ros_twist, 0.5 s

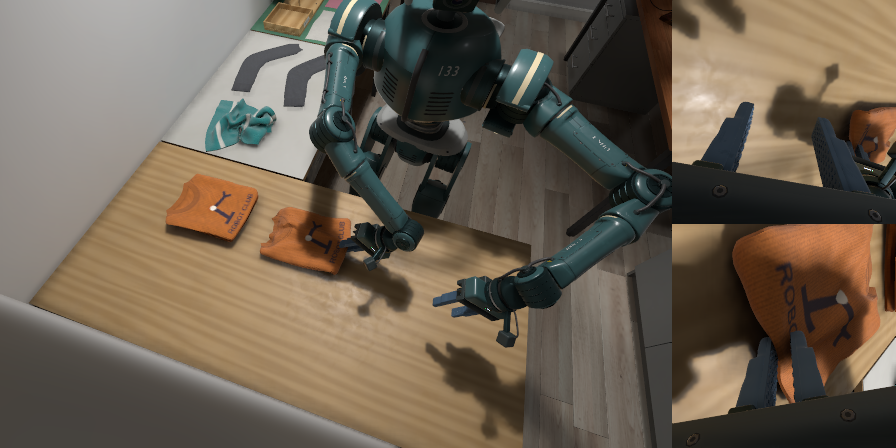R 434 0 825, 17 -69 -71, 15 -69 71, 13. L 488 297 912, 21 -48 -85, 20 -83 52, 51. Base. Camera 813 182 1673, -43 -25 -87, -51 86 1

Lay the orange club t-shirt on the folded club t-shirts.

right_twist: {linear: {x: -0.002, y: 0.006, z: 0.004}, angular: {x: -0.03, y: 0.01, z: 0.00}}
right_gripper: {position: 0.028}
left_twist: {linear: {x: 0.019, y: -0.051, z: -0.025}, angular: {x: -0.12, y: -0.06, z: 0.02}}
left_gripper: {position: 0.048}
cmd_vel: {linear: {x: 0.000, y: 0.000}, angular: {z: 0.000}}
